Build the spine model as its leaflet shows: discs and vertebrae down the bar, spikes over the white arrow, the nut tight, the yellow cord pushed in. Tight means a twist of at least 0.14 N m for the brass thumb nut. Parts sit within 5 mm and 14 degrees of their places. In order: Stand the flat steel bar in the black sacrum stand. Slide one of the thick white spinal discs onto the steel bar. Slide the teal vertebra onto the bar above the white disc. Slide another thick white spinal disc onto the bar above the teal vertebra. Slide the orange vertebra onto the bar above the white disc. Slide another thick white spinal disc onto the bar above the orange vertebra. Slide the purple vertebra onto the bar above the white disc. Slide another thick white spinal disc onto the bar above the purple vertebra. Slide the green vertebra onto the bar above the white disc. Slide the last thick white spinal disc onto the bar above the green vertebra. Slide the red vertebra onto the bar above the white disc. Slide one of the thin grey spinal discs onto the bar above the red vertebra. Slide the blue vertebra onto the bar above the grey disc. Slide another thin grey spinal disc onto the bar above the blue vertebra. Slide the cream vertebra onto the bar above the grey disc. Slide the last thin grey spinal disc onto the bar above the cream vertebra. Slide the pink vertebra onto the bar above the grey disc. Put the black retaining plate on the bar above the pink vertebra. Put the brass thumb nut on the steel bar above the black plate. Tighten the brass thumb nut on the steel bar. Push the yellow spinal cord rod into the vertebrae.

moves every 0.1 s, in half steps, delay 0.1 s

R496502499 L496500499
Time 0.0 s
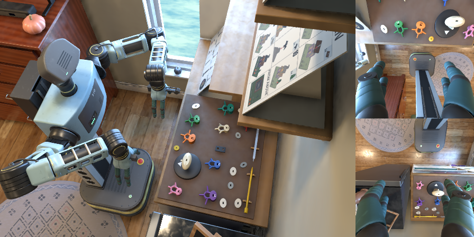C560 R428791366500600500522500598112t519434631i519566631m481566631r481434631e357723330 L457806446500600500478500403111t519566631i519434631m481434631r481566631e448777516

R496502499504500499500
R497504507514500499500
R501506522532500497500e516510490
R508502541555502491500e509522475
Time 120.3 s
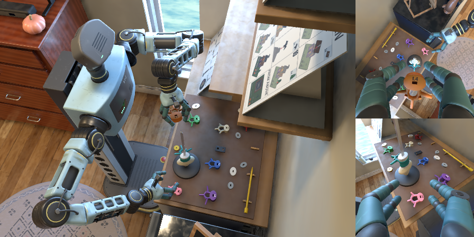C560 R461833364554564555571500430059t519462631i519537631m481537631r481463631e379747313 L477770404513591461405500468034t519525631i519475631m481472631r481528631e494756487

L518504444m500533487r500467487
L517504448
L513502462r500466487
L506500482m500534487
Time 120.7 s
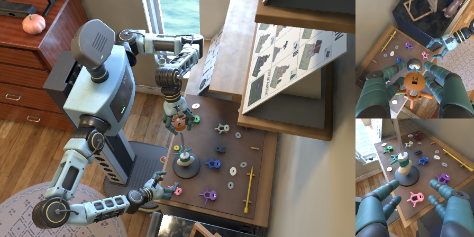C560 R461834363554564555571501430059t519462631i519537631m481537631r481463631e379747313 L480771394513592462405500468034t519525631i519475631m481472631r481528631e493755481

Lm500534486
Lm500535486r500465486
hold
hold
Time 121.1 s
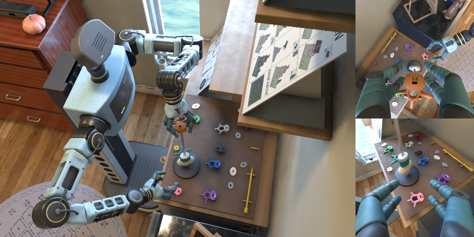C560 R461833364554564555571501430059t519462631i519537631m481537631r481463631e379747313 L481771393513591462405500468034t519525631i519475631m481472631r481528631e493755480

Lm500536485
L498500501r500464485
hold
L500502500m500537485r500463485
L500504500m500537484
L500508500m500538484r500463484
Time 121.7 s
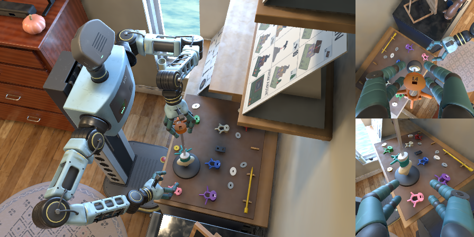C560 R461833364554564555571500430059t519462631i519537631m481537631r481463631e379747313 L481771393513591461405500468034t519525631i519475631m481472631r481528631e493755480

L499510502
L499510502m500538483r500462484
L499510504m500539483r500462483
L497512503
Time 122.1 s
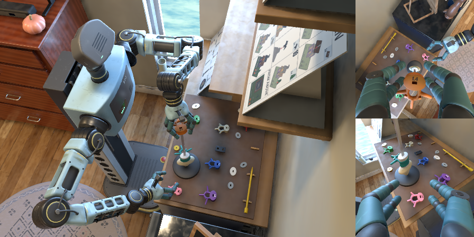C560 R461833364554564555571501430059t519462631i519537631m481537631r481463631e379747313 L481773393513591461405500468034t519525631i519475631m481472631r481528631e493756480

L497512503m500539482
L499512502m500540482r500461483
L499510504r500461482
L499510504
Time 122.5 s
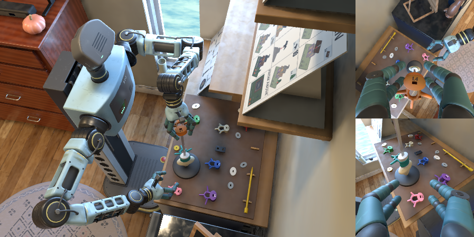C560 R461833364554564555571501430059t519462631i519537631m481537631r481463631e379747313 L481775393513591461405500468034t519525631i519475631m481472631r481528631e493757480

L499510502
L499510502
L499510502
L497508503
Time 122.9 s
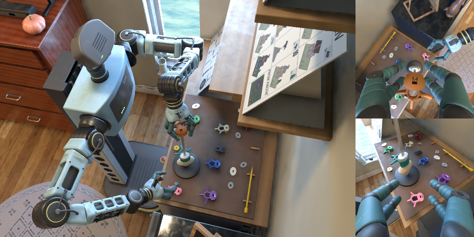C560 R461833364554564555571501430059t519462631i519537631m481537631r481463631e379747313 L481777393513591461405500468034t519525631i519475631m481472631r481528631e493758481

L497506503
hold
hold
hold
